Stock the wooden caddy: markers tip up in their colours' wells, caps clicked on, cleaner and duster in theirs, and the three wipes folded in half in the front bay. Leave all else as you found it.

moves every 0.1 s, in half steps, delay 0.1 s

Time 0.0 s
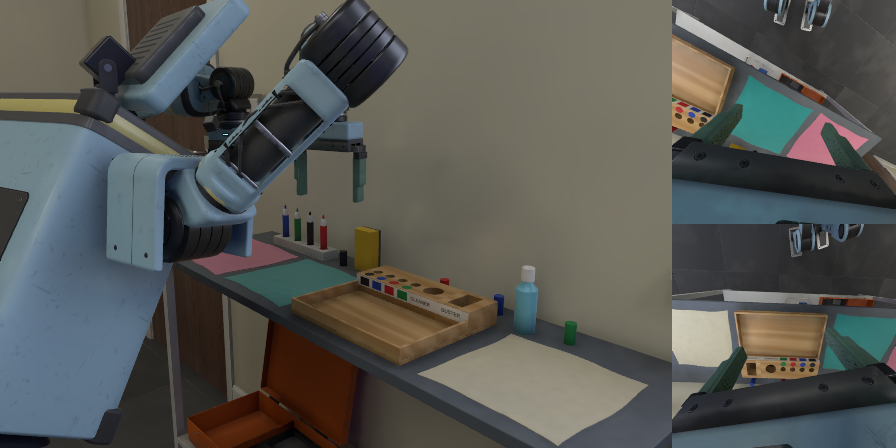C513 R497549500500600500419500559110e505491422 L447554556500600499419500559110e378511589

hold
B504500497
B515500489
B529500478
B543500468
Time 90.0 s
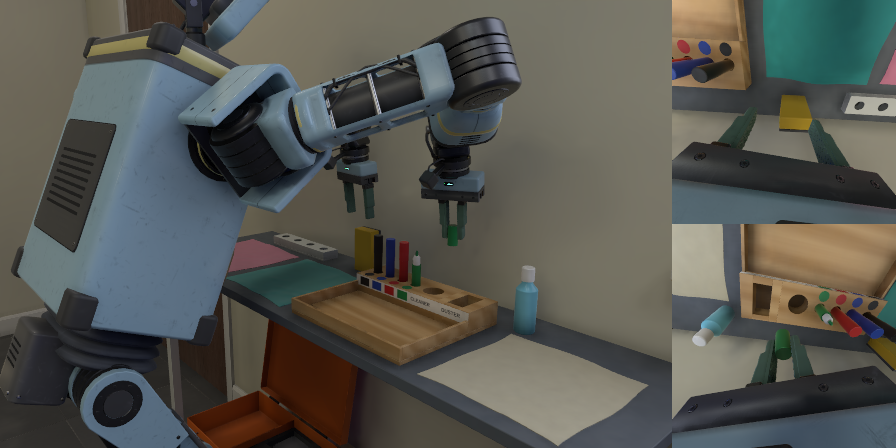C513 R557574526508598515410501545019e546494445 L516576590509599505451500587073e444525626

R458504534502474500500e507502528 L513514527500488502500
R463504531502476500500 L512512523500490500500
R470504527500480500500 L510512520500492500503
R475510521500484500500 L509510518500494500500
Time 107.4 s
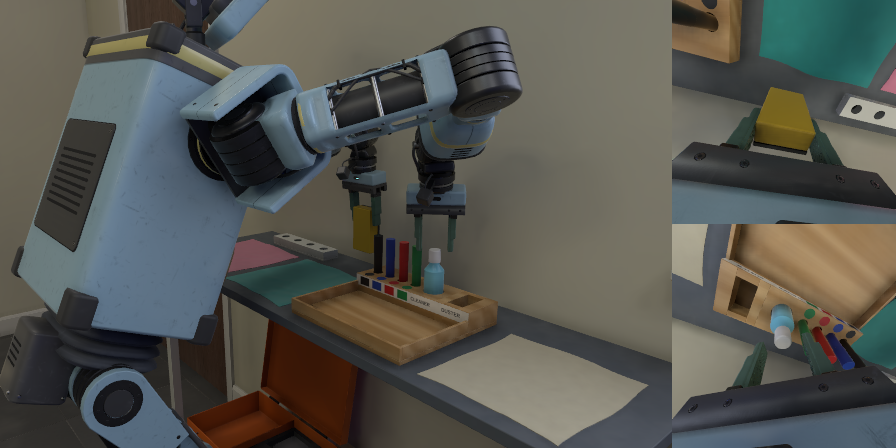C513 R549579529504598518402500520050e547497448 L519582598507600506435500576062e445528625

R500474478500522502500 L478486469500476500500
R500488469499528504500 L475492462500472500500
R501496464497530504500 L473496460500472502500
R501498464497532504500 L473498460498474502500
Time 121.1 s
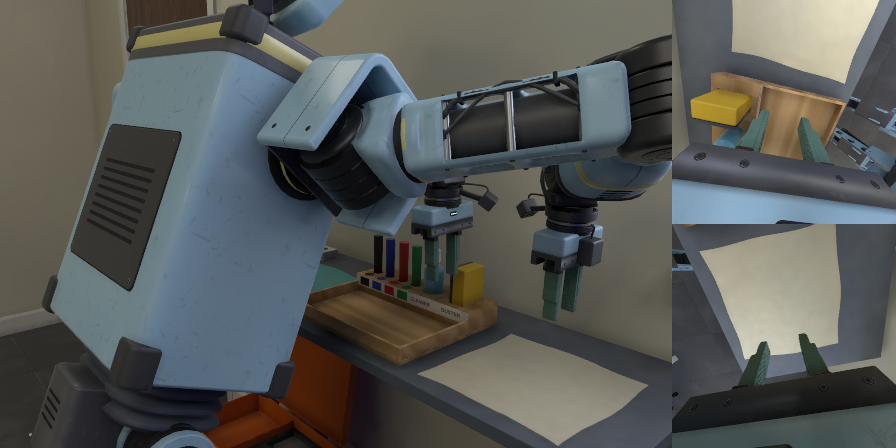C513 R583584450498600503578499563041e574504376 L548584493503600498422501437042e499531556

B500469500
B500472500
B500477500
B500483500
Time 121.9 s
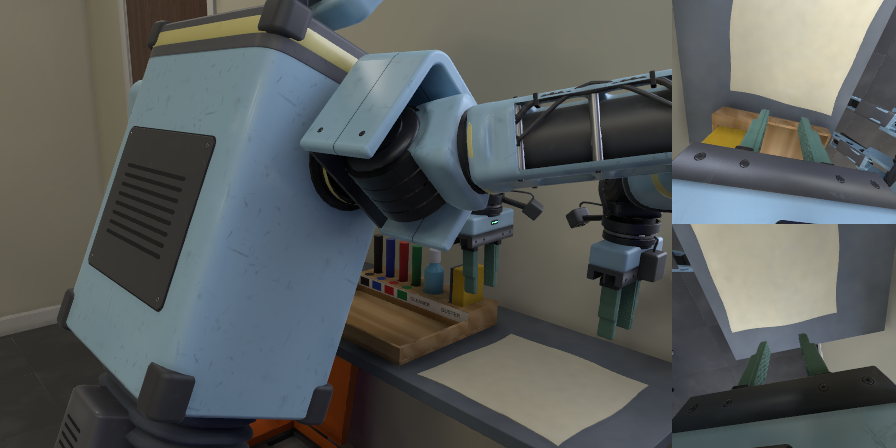C513 R595584436498600503578499563041e585504362 L560584479502600498422501437042e511531541

R500520498 L500520498
R501534496 L501534496
R498542498 L501542496
R496546499 L498548498
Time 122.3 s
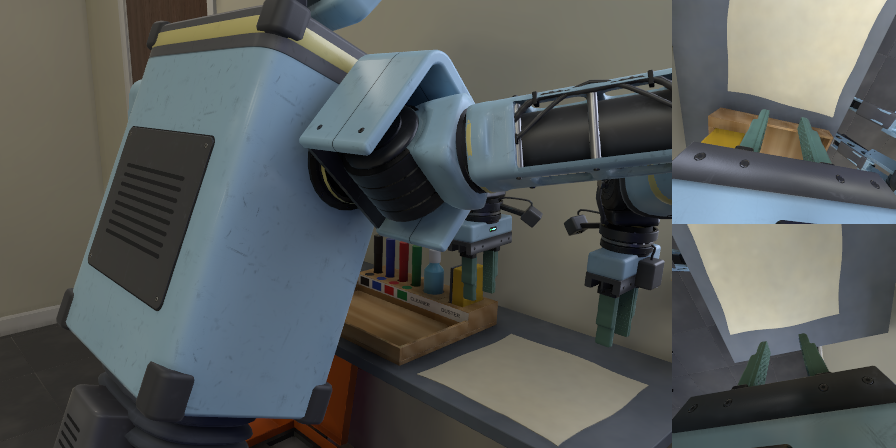C513 R595588436498600503578499563041e586505363 L560588479502600498422501437042e511533541

R496548497 L500550498
R498550498 L500550498
R498550498 L500550498
R498550498 L498552500
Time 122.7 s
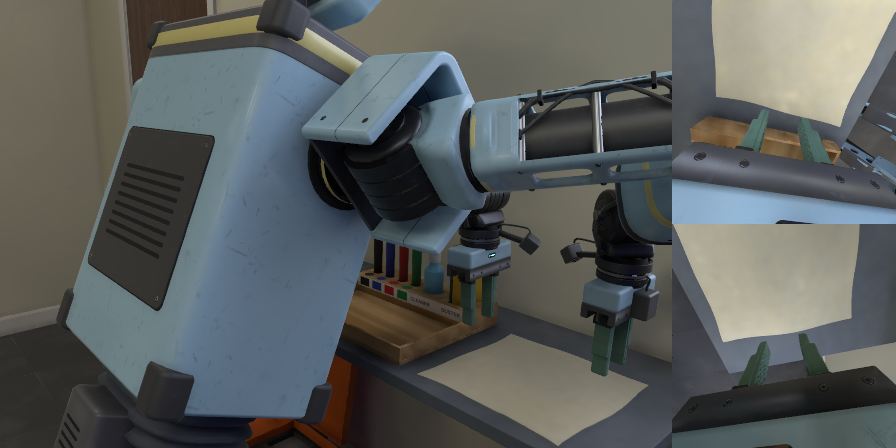C513 R594599435498600503578500563041e588506366 L560599478502600498422501437042e510539540

R500548500 L500550500
R500546500 L500548500
R500544500 L500544500
R502536500 L500536500
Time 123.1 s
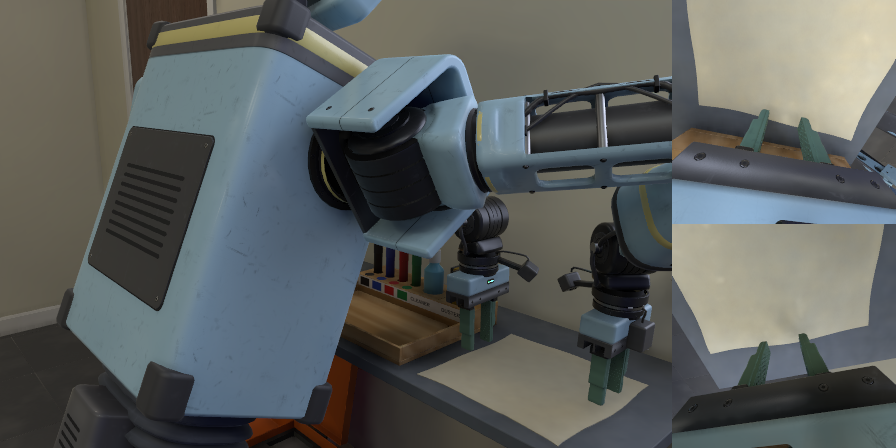C513 R594610435498600503578500563041e591508371 L560610478502600498422501437042e509544538

R502524500 L502524500
R500510500 L500512500
R500508500500500500497 L500512500500500500497
R500508500500500500496
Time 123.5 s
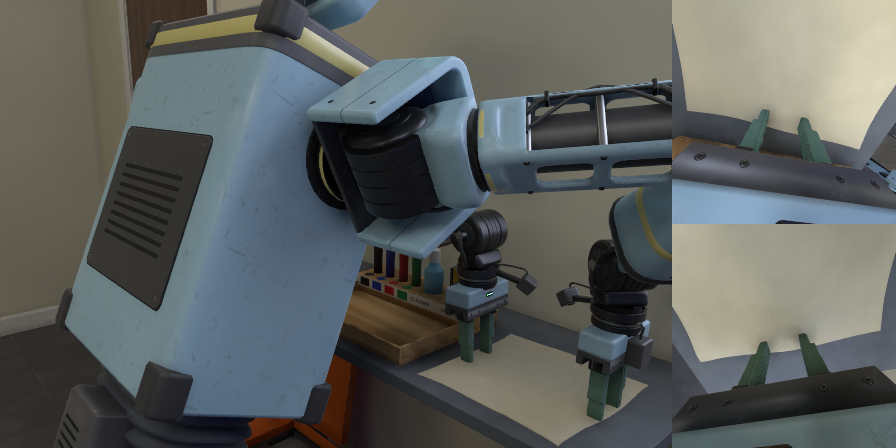C513 R594614435498600503578499563041e593510374 L560614478503600498422501437042e509547537

hold
hold
hold
R502508500502500500490 L502510502500500498490
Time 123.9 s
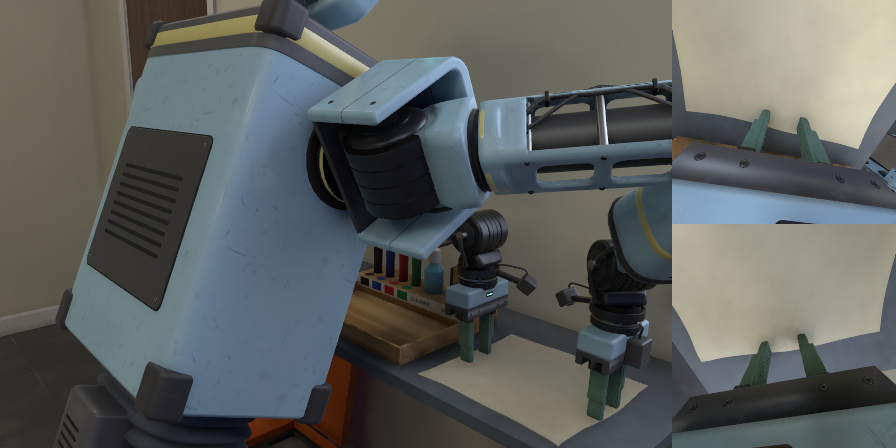C513 R594614435498600502578500563038e593509375 L559614478502600497422500437039e509547537

R502508500502500500490 L502508502500500498490
R504508501502500500490 L505508505502498498490
R504508501502500500490 L505508505502500498490
R504508501502500500490 L505508505502500498490
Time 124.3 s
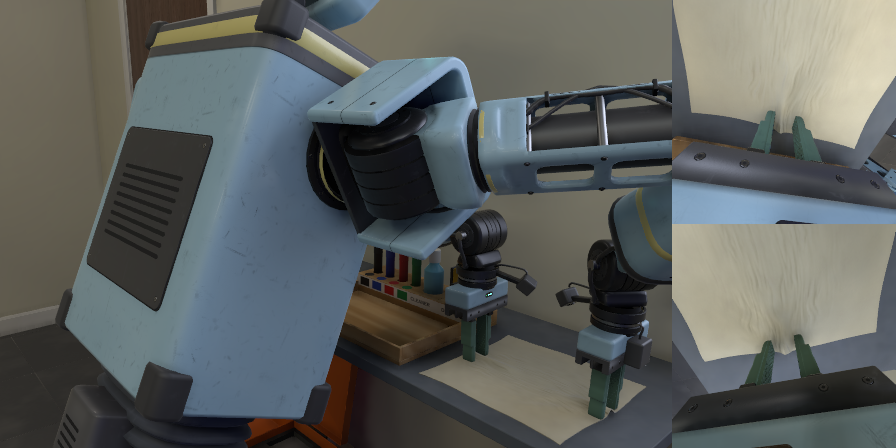C513 R594614435498600503578500563029e593510374 L559614478502600498422500437021e509547537

L504508503500500500490
L504508503500500500492
L502508502500500500494
R502508500500500500490
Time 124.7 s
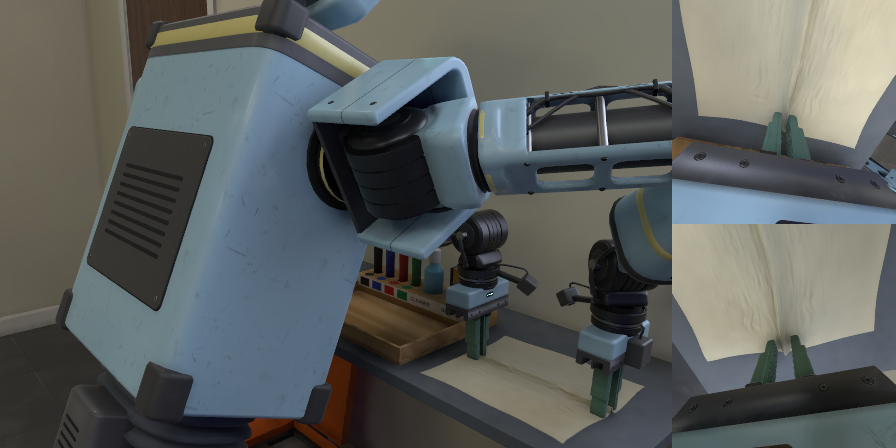C513 R594614435498600503578500563020e593510374 L560614478502600497422500437003e509547537

R502508500500500500490
R502508500500500500491
R502508498500500500494
hold
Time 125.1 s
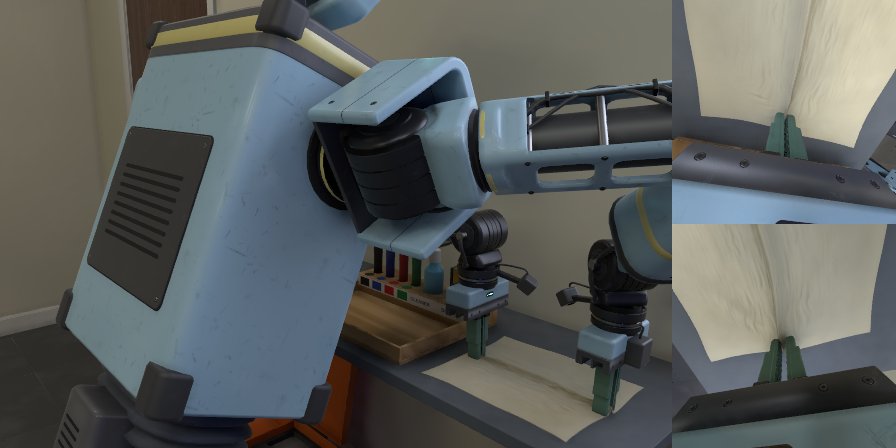C513 R594614435498600503578500563003e593510375 L560614478502600497422500437003e509547537

hold
R502502498 L500502502
R502494498e495502485 L500494502502500500500
R500482498 L500482502
R498470500 L500470500
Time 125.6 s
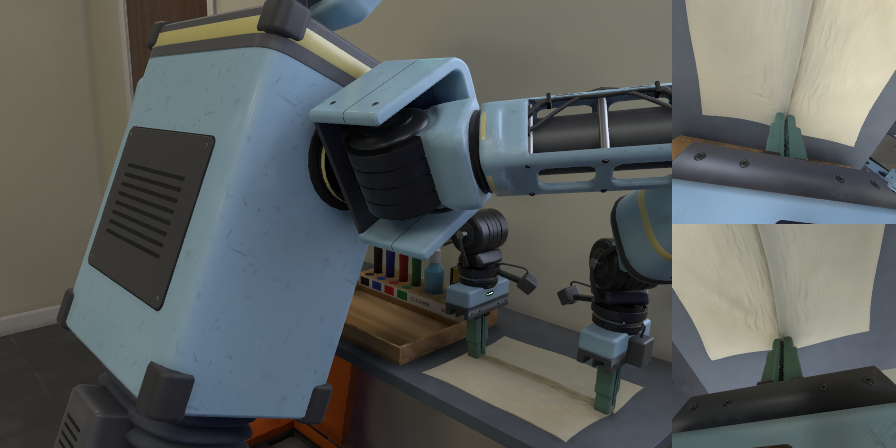C513 R594613435498600503578500563003e593510373 L560613478502600498422501437003e509546538

R498462500 L500462500
R498458500 L500458500
R500456500 L498454500
R500454500 L500454500
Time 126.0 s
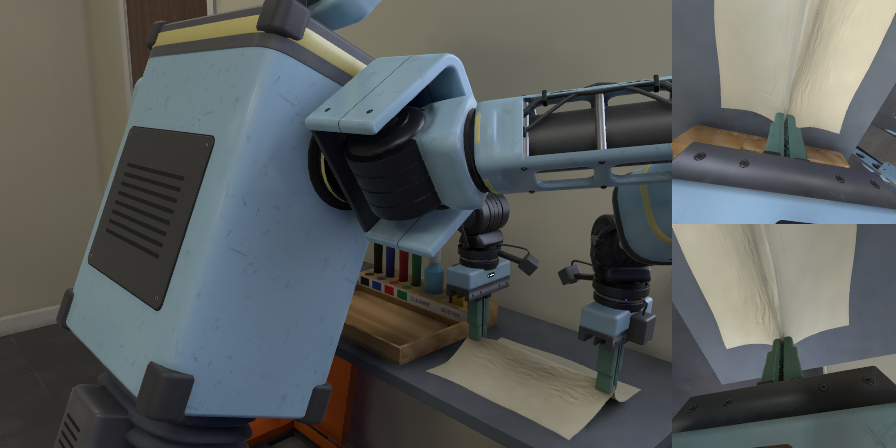C513 R594605435498600503578500563003e590508369 L560605478502600498422501437003e510542539

R498452500 L500454500
R498454498 L500454500
R500456500500500500500 L498454500
R500456500 L500454500
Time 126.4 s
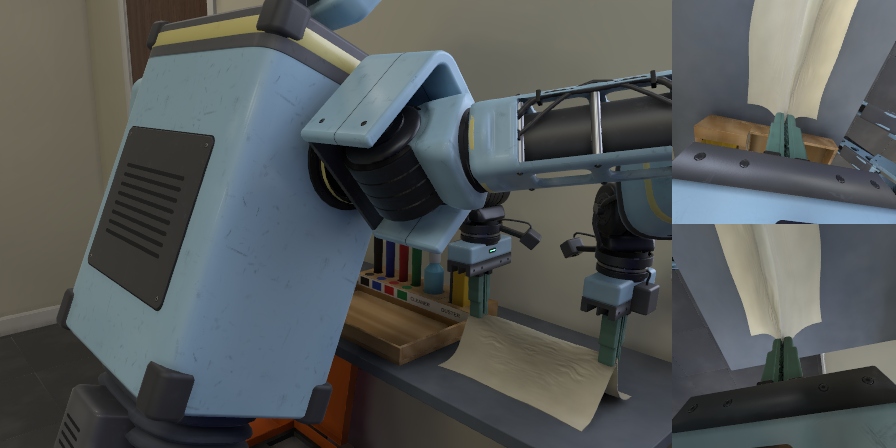C513 R594594435498600503578500563003e587506364 L560594478502600498422501437003e511537540

R500454500 L500454500
R498454500 L500454500
R498454500 L498454500
R500454500 L498454498
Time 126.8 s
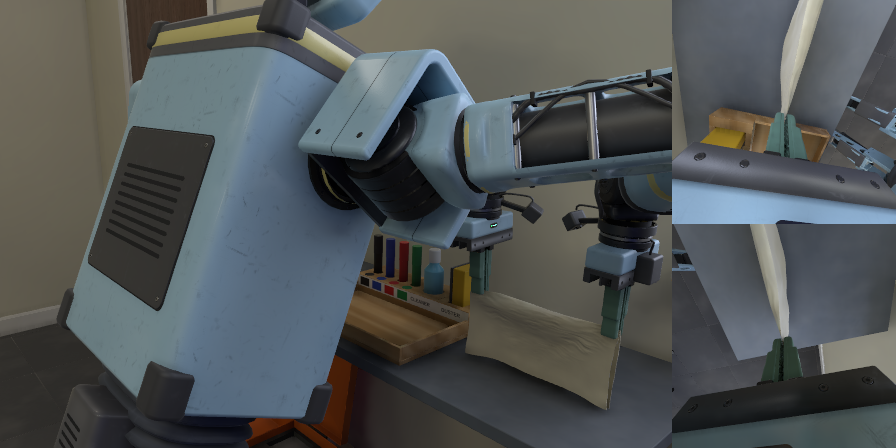C513 R594584435498600503578499563003e585505361 L560584478502600498422501437003e511532540

R500454500e492502488 L500454498
R500456500 L500456500
R500462500 L500462500
R500468500 L500468500
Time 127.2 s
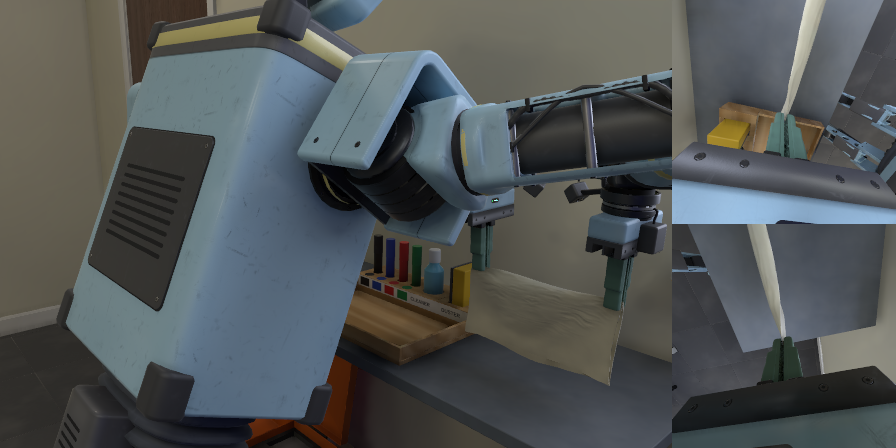C513 R594574435498600503578499563003e583504358 L559574478502600498422501437003e512526540

R500476500 L500478500
R500484500 L500484500
hold
hold
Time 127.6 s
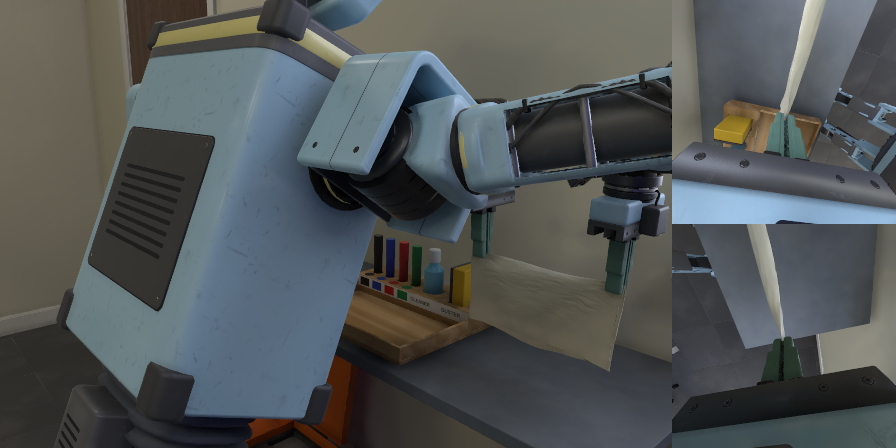C513 R594569435498600503578499563003e582503358 L559569478502600498422501437003e512523540

hold
L500500500
hold
hold
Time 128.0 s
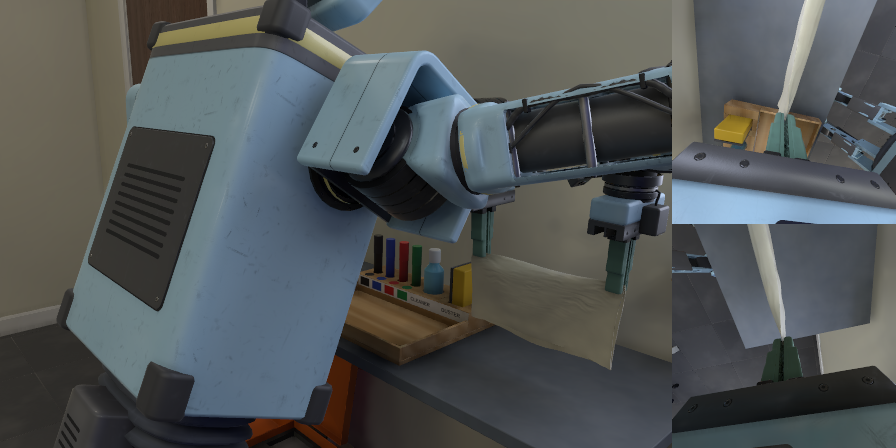C513 R594569435498600503578499563003e582503358 L559569478502600498422501437003e512523540

hold
hold
hold
hold
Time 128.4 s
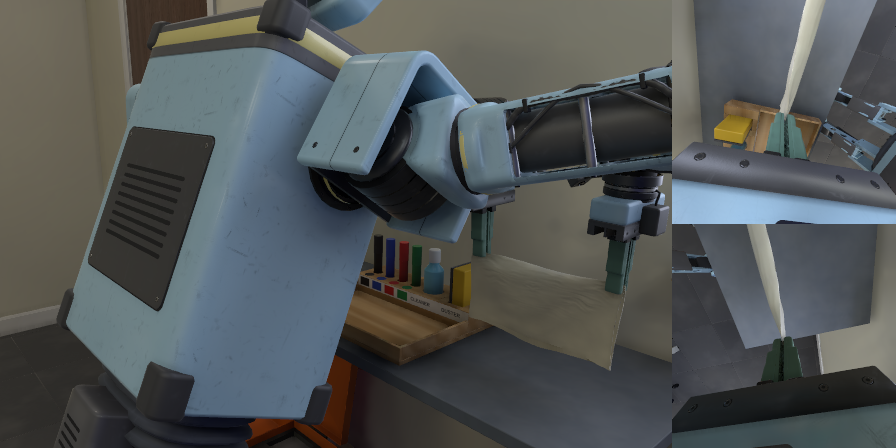C513 R594569435498600503578500563003e582503358 L559569478502600498422501437003e512523540

hold
hold
B500502500
B500506500
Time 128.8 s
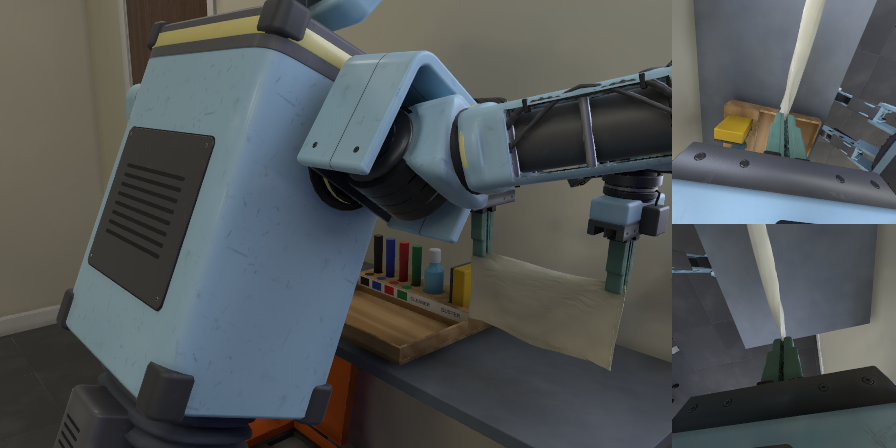C513 R594569435498600503578500563003e582503358 L559569478502600498422501437003e512523540

B500510500
R498498502 B500513500
B500517500
B500521500
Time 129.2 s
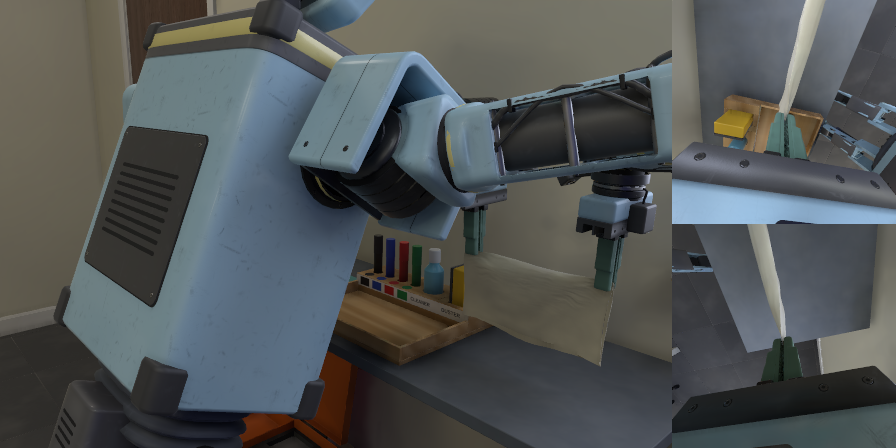C513 R591569438498600503578499563003e580503361 L556569482502600498422501437003e510523543

B500524500
B500526499
B500529499
B501531500
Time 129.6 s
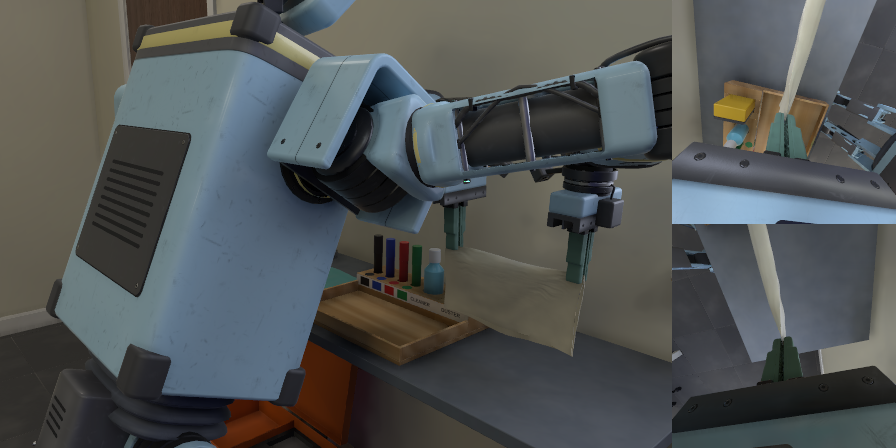C513 R584569447498600503578500563003e573503368 L550569490502600498422501437003e503523551

B501533500
B500535500
B500536500
B500538500
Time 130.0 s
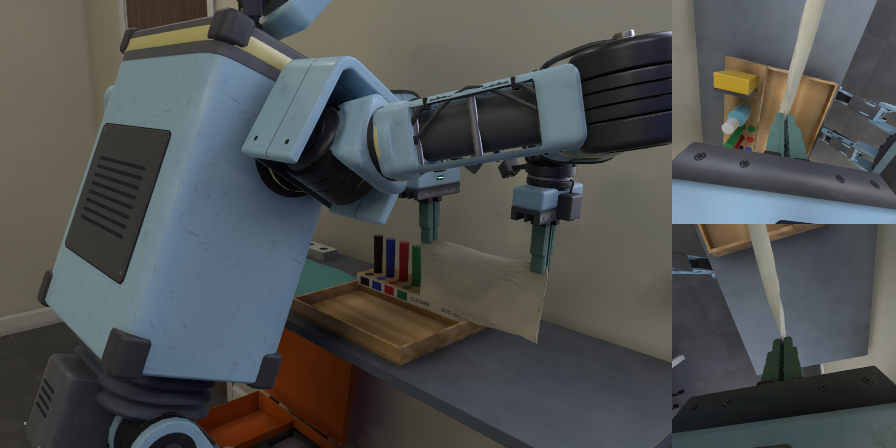C513 R575569458498600503578500563003e564503380 L540569502502600498422501437003e494523562

B500538499
B500538499
B500537500
B500537500
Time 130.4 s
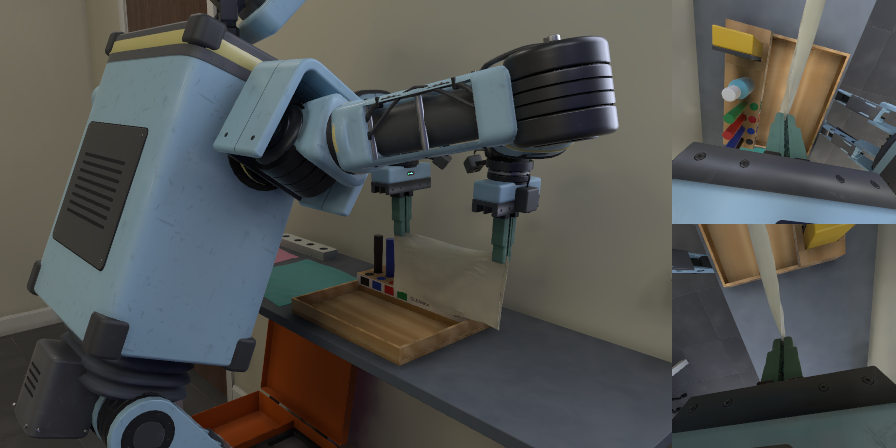C513 R564569471498600503578500562003e553503393 L530569515502600498422501438003e484523575

B501535500
B501534500
B500532499
B500530499
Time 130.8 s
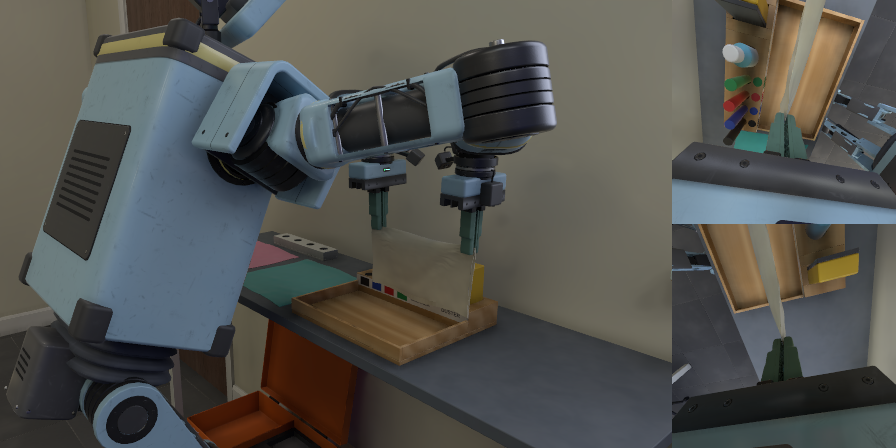C513 R554569484498600503578500562003e543503405 L520569527502600498422501438003e474523588

B500528500
B500525500
B500522500
B500518500
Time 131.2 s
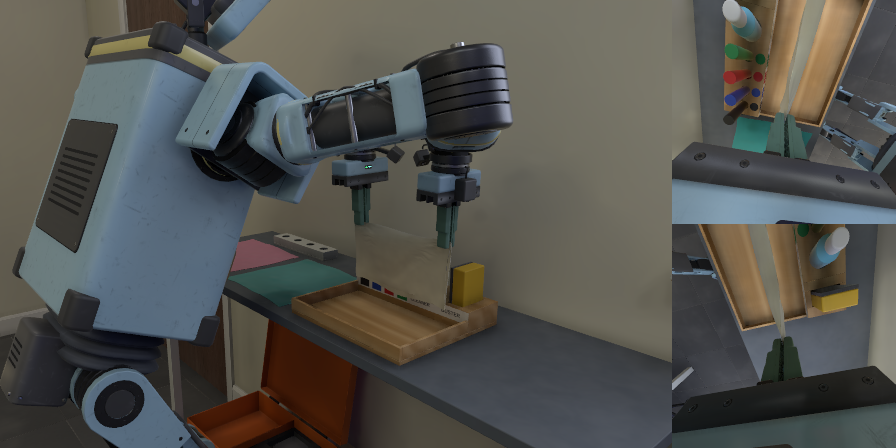C513 R547569493498600503578500562003e535503415 L512569536502600498422501438003e466523598

B500515500
B500511500
B500508500
hold
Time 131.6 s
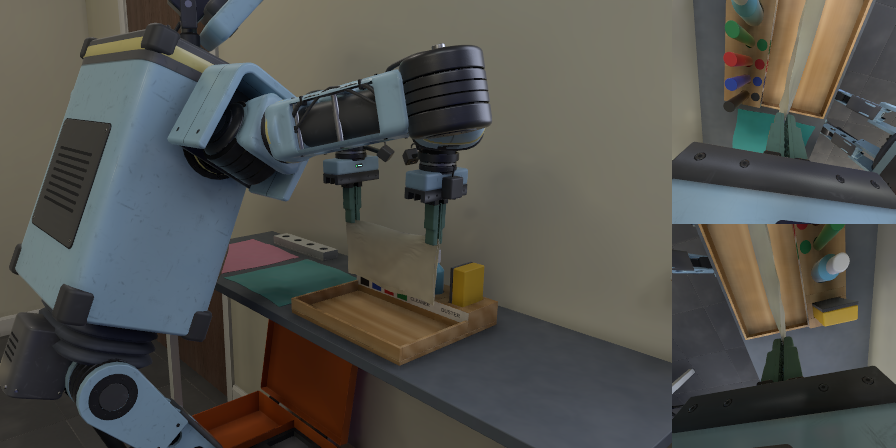C513 R543569497498600503578500562003e531503420 L509569541502600498422501438003e462523603

hold
hold
R502504500 L502504500
R503506505 L503506505
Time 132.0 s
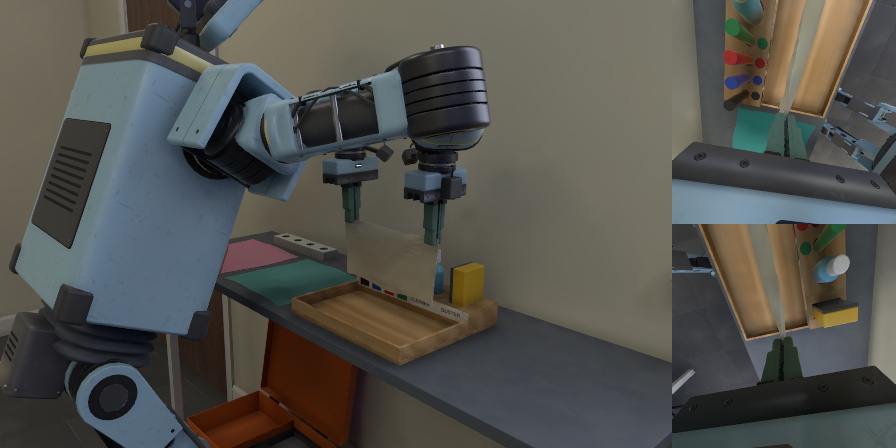C513 R543569497498600503578499562003e530503421 L509569541502600498422501438003e461523604

R507508506 L505510507
R509510506 L509512506
R511514508 L511516506
R514518511 L511518508
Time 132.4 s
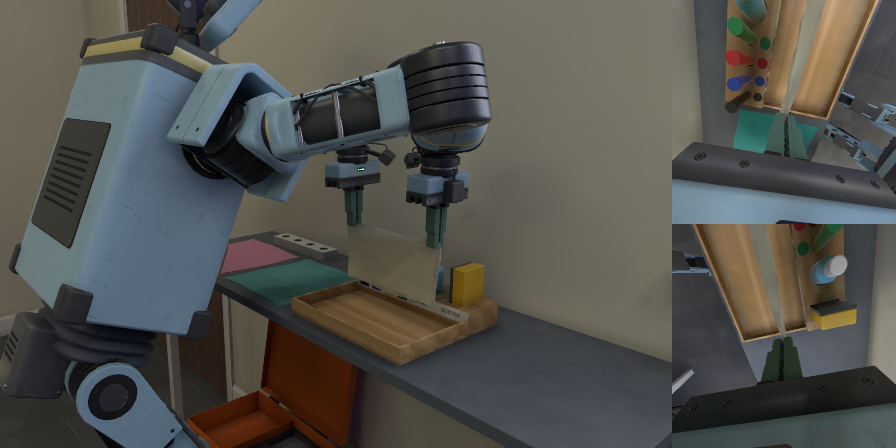C513 R544571499498600503578500562003e531502422 L510571542502600498422501438003e461524604

R516520511 L512522511
R518522514 L516526513
R518526514 L516528513
R514528511 L512530511
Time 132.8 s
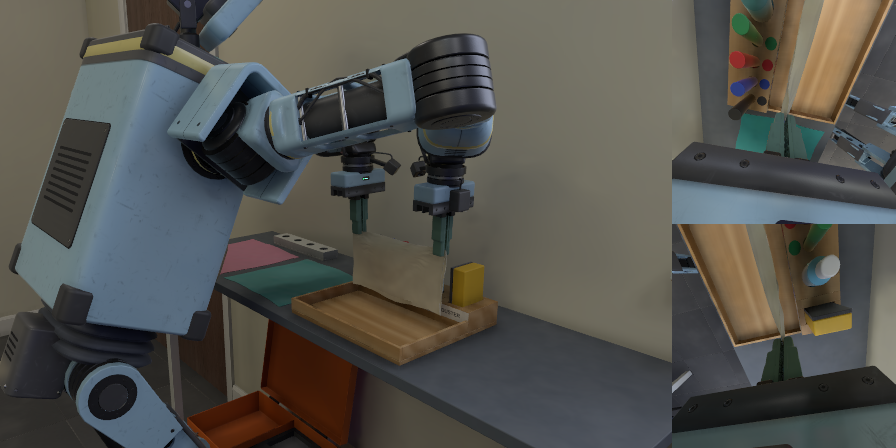C513 R548576502498600503578500562003e534500427 L513577545502600498422501438003e461526604

R507530506 L505532505
R500530500 L500532500
R489528492 L489526492
R481524484 L481522484
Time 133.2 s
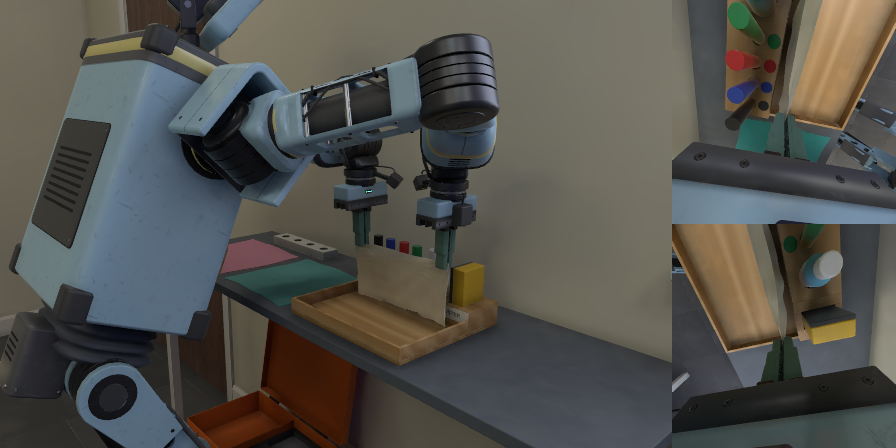C513 R549583503498600503578500562003e536500430 L514584546502600498422501438003e461530604

R477520481 L477520483
R475518481 L475520483
R475520481 L473520480
R475520481 L475520481
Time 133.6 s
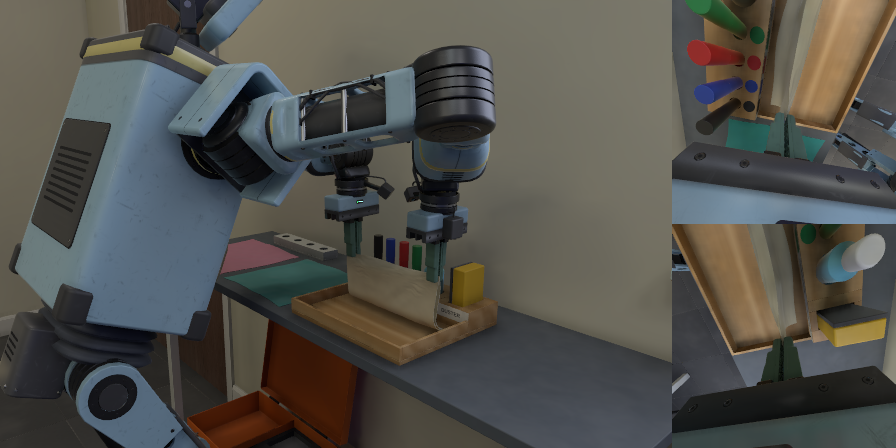C513 R543587498498600503578500562003e534504426 L509588541502600498422501438003e460533604

R475520481 L475518481
R477520481 L475518481
R477520481 L475522481
R477522481 L477524483
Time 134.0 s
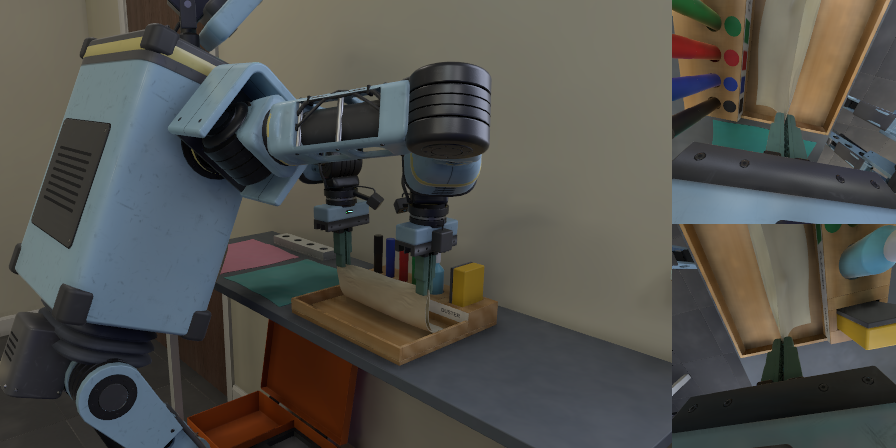C513 R538592494498600503578499562003e532508421 L503592537502600498422501438003e460536603

R477524481 L479524483
R479526483 L479524483
R481526484 L478526485
R481526484 L478526485
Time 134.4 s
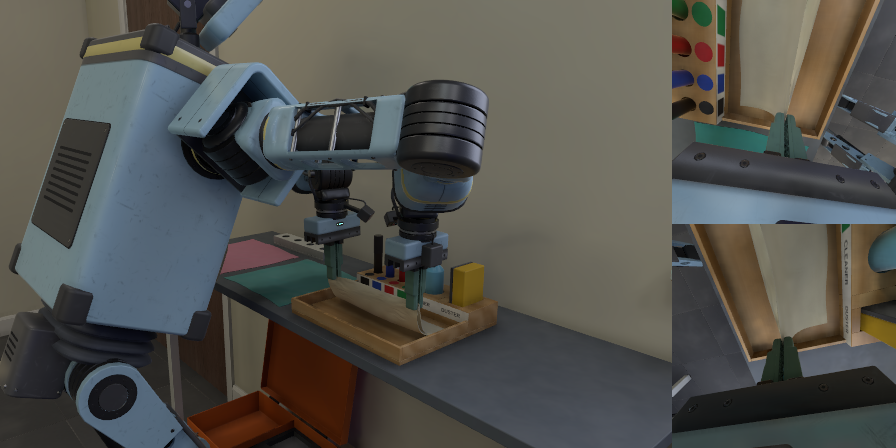C513 R533597490498600503578500562003e530513417 L498598533502600498422501438003e460539602

R481528484 L481528484
R483528484 L482528486
R482528486 L482528488
R484526489 L484526489
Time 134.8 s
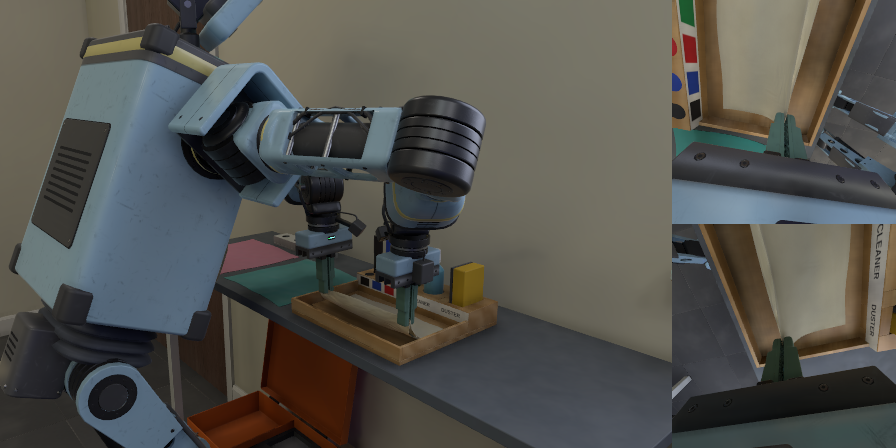C513 R529603487498600503578500562003e528518414 L494604530502600498422501438003e460543601

R487524491 L486524491
R490522490 L487522491
R491518492 L491518494
R493514494 L493514494
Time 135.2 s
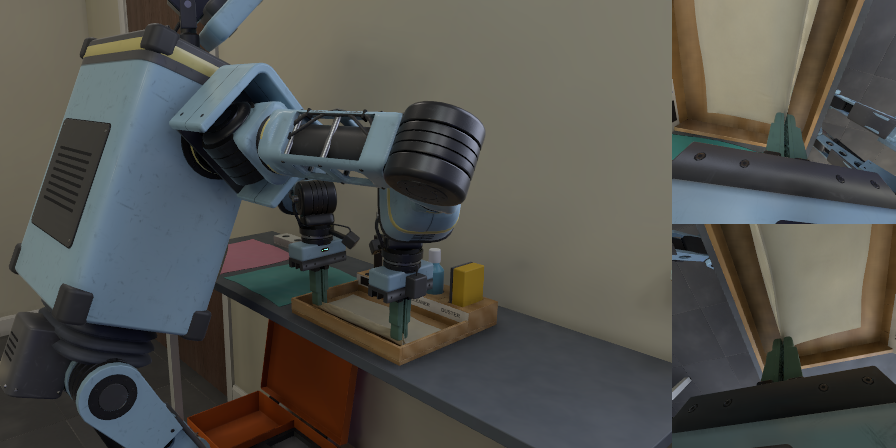C513 R526609485498600503578500562003e527520413 L491609528502600498422501438003e459546599

R495510495 L495510497
R496508497 L495508497
hold
hold
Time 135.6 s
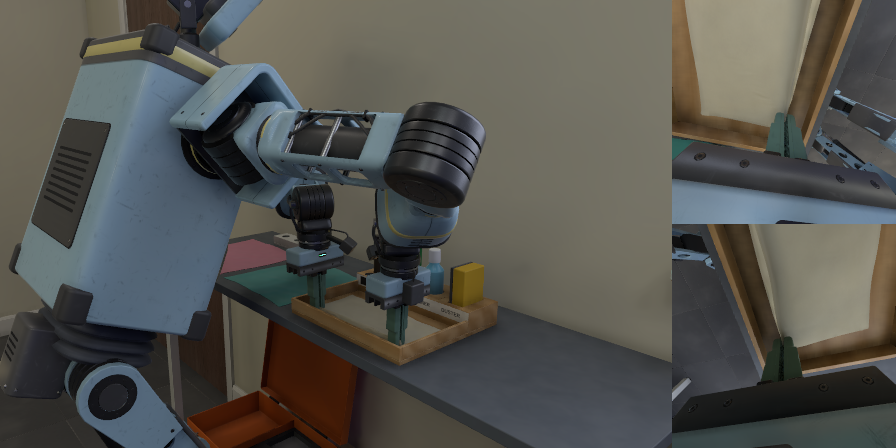C513 R525611484498600503578500563003e527520413 L490611527502600498422501438003e459547599

hold
R500500498500500500519 L500500502500500500519
hold
hold
hold
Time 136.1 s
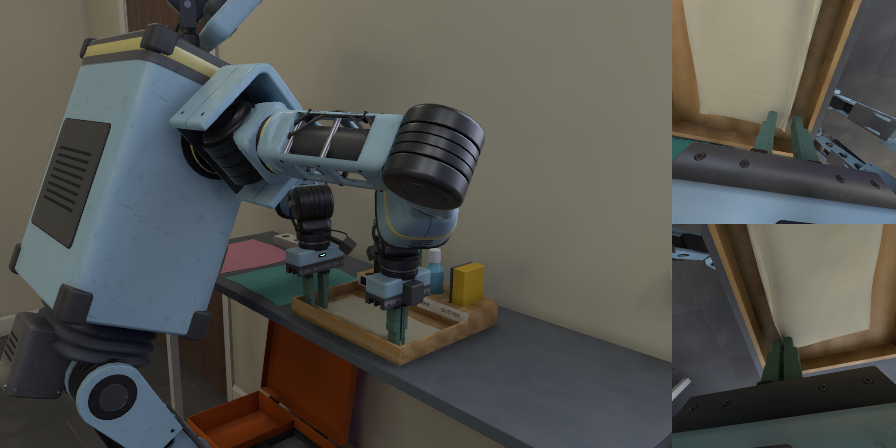C513 R525611484498600503578500562003e527521413 L490611527502600498422501438022e459547599

hold
hold
hold
hold
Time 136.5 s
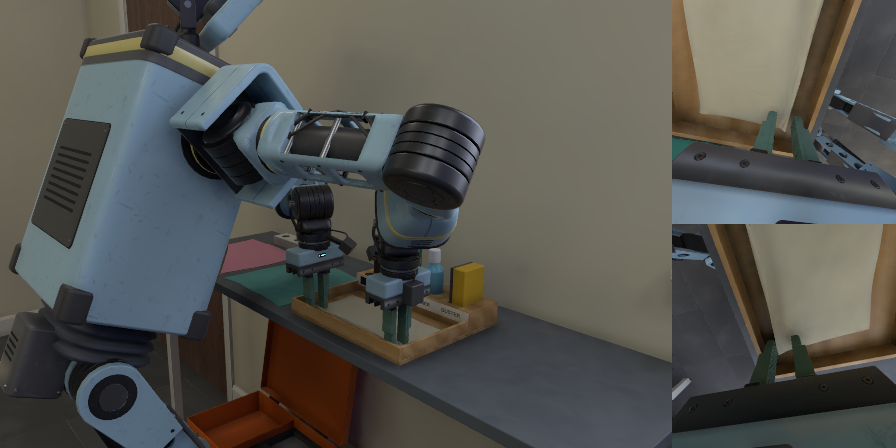C513 R525611484498600503578500563022e527521413 L490611527502600498422501438022e459547599

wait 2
R500490500 L500492498
R500480500 L500480498
R498466500 L500464500
R498454500 L500454500
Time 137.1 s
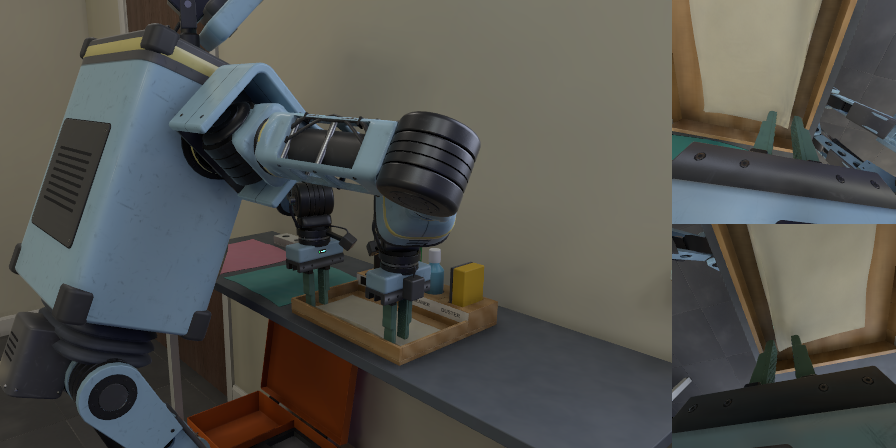C513 R525607484498600503578500562022e525522411 L490608527502600498422501438022e459546599

R499444504 L499444504
R498440510498500500503 L498440510500500500503
R495448524 L495448524
R492462539500500500500e548422544 L492460539500500500503
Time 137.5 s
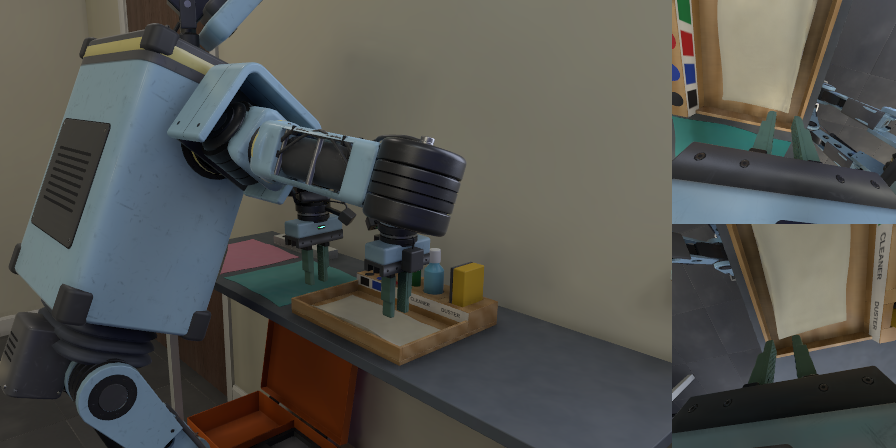C513 R525595485498600503578499562025e521528407 L490596529503600498422501438025e460540601

R489474555e562402574 L489472555
R486482567500500500504 L486482567500500502503
R483488572 L486486571
R485490573 L485488573
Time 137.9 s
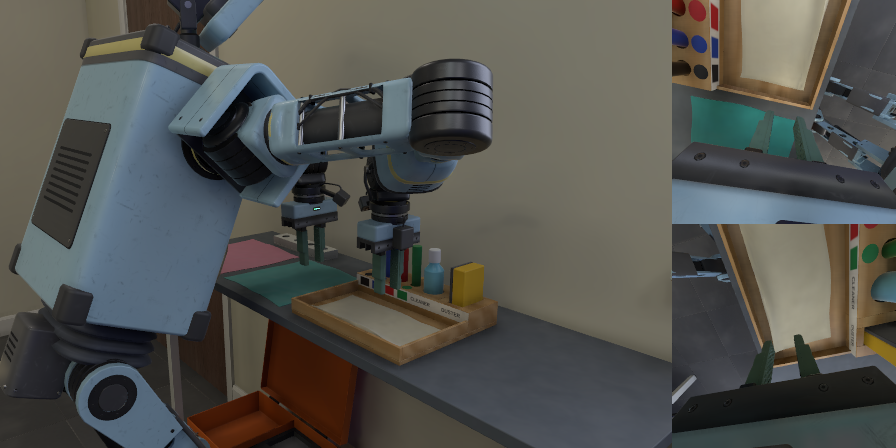C513 R522590498499600502578500563029e533507423 L487590541502600498422500438029e456537611

R483490572 L484488570
R483490572502500500505 L483488572502500500505
R485490573 L485488573
R483488572e513478588 L485488573
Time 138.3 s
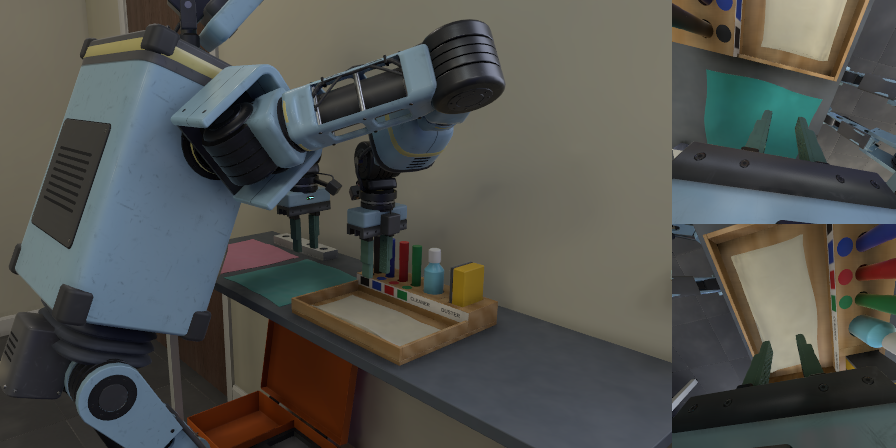C513 R518588514498600503578500562034e541495447 L483587557502600498422501438034e446535624

R483488572e510486584 L486488571
R484490568500500500504e510502571 L486488569500500500504
R488492561e508512559 L488490561
R490494549e510524541 L488492551
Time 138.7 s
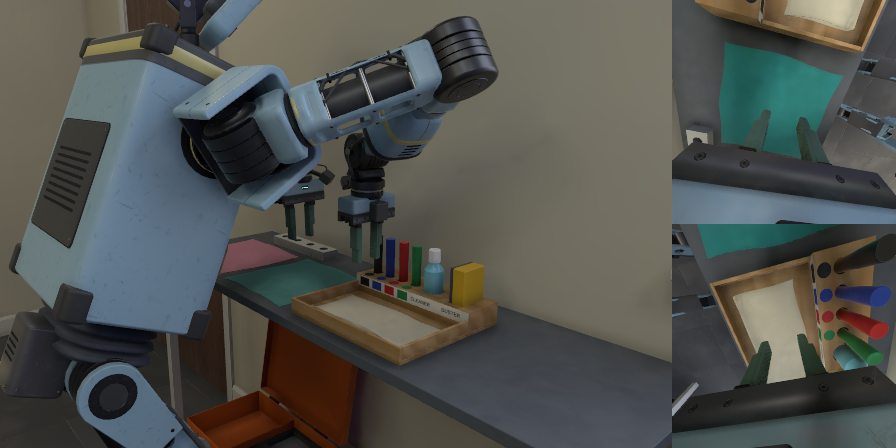C513 R514586529498600502578500562038e543492465 L480585573502600498422501438038e434532635

R493494535e507520528 L493492535
R495498524e505512517 L495496524
R498500512e502508509 L498500512
Re499500504
